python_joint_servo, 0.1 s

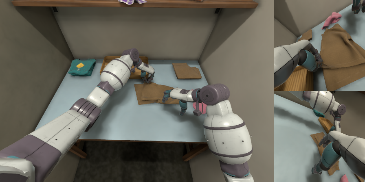R joints 13 22 -4 124 45 -86 -24, 520 -174 920, 4 3 -100, 67 74 5, 100, tips 21 -2 153, 30 118 154, 6 118 154. L joints 53 8 -31 62 55 -76 -55, 782 -19 846, -1 1 -100, -23 97 2, 0, tips 21 -54 151, 30 -68 154, 6 -67 153. Torso joints 555. Base. Camera 123 6 1529, 63 5 -78, 8 -100 0
right.servo_j([0.227, 0.388, -0.075, 2.165, 0.781, -1.507, -0.424])
right.gripper.move(0.100)
right.move_thumb(0.021, -0.002, 0.153)
right.move_index(0.030, 0.118, 0.154)
right.move_middle(0.006, 0.118, 0.154)
left.servo_j([0.933, 0.131, -0.545, 1.080, 0.966, -1.330, -0.955])
left.gripper.move(0.000)
left.move_thumb(0.021, -0.054, 0.151)
left.move_index(0.030, -0.068, 0.154)
left.move_middle(0.006, -0.067, 0.153)
torso.move(0.555)
base.move(0.000, 0.000, 0.000)

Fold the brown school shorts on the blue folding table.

right.move_thumb(0.022, -0.002, 0.153)
left.servo_j([0.927, 0.139, -0.542, 1.112, 0.958, -1.338, -0.922])
left.move_thumb(0.024, -0.069, 0.145)
left.move_index(0.029, -0.055, 0.149)
left.move_middle(0.006, -0.064, 0.151)
